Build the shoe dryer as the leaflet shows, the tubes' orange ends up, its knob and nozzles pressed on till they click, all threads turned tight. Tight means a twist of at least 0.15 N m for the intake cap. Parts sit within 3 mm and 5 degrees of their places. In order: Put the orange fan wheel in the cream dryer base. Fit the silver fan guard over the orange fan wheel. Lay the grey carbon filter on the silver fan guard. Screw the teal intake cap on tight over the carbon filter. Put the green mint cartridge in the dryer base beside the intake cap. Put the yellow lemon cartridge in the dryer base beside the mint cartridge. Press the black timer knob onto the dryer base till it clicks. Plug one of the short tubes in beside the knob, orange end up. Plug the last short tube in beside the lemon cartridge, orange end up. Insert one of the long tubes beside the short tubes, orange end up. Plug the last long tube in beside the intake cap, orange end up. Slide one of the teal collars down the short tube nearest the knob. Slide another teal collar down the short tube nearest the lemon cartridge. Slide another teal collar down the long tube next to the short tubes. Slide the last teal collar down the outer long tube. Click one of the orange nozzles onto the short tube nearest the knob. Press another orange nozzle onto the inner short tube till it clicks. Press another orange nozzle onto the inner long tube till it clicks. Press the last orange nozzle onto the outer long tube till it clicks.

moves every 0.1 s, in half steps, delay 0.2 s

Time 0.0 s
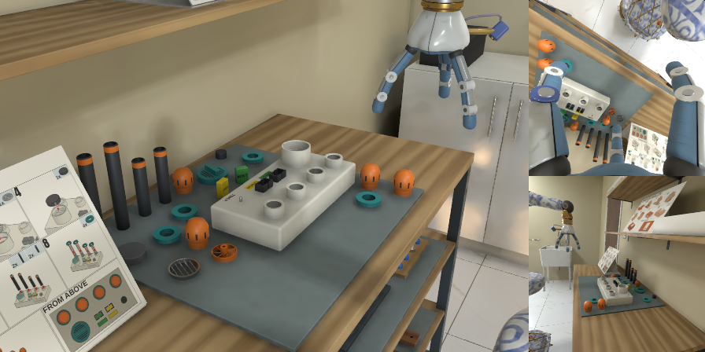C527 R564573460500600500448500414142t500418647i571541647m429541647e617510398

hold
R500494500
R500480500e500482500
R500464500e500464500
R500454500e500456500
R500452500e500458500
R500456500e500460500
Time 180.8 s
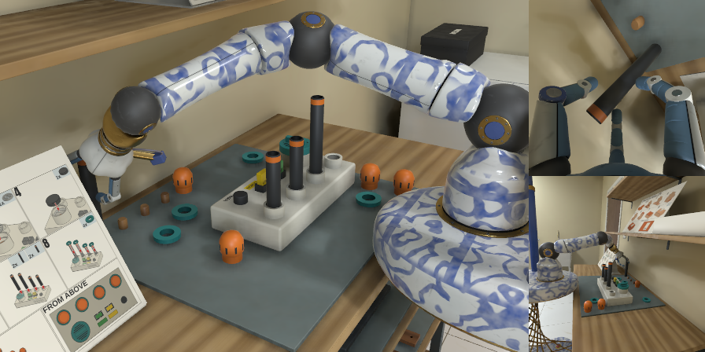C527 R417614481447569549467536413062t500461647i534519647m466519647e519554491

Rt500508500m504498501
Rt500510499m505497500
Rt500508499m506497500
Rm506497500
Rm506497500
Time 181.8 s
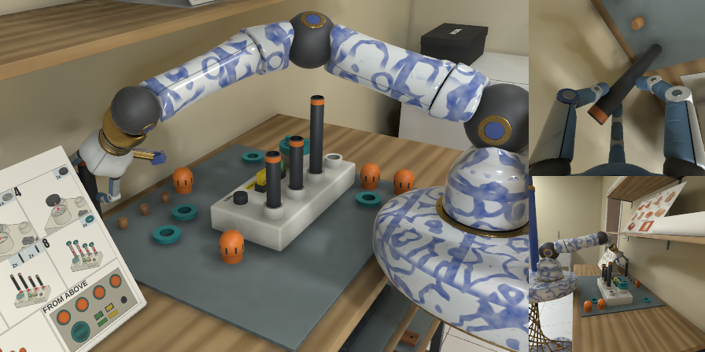C527 R417614481447569549467536413041t500478647i534519647m479512649e519554491

R500482500t500506498
R501468502t500507497
R506466501t500508496e504488502
R512472499500504500500
R530482497501510502500
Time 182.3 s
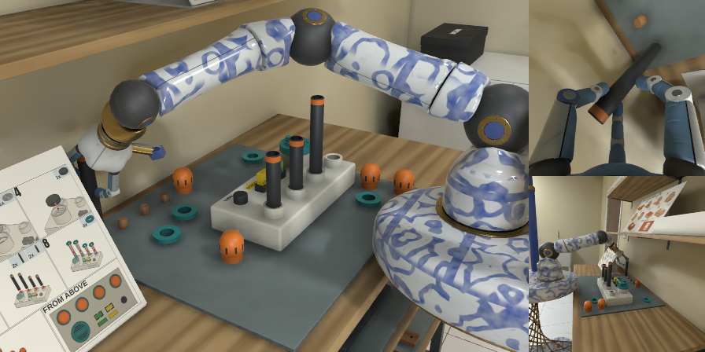C527 R417610481447569549467536413039t500479647i534519647m481513649e520552491

R551490493501516504500
R572492495501520504500e519474515
R584490498501522504500e526470520
R595482515500524503500e536462527
R601472533498524501500e547454534
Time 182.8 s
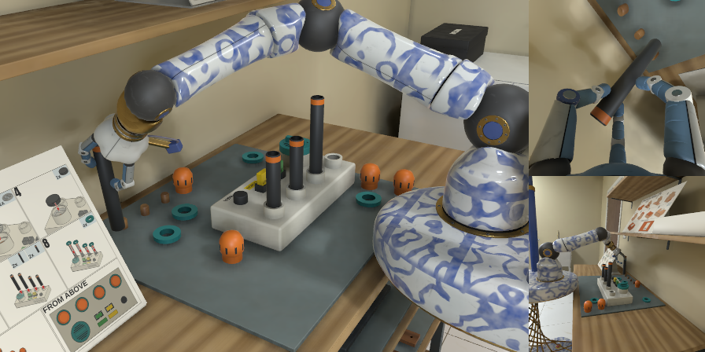C527 R428606480451568555456535417038t500481645i534519647m481514649e524546493

R602464547500524500500e557452537
R600460557500522497500e564452536
R598458561500520497500e571454536
R596456565500518497500e577456534
R593456567501518494500e581456529
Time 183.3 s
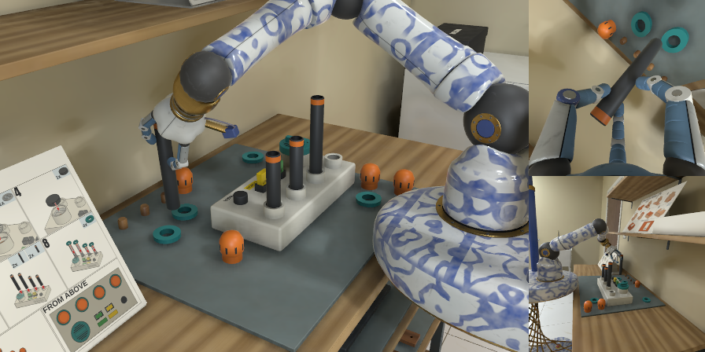C527 R456598490462567564440534428038t500481645i534519647m481514649e538534503

R591456568501518494500e584460523
R588456568500518497500e589464520
R589458565500518497500e591468516
R590458564502516496500e591472513
R591460561500516497500e590480508
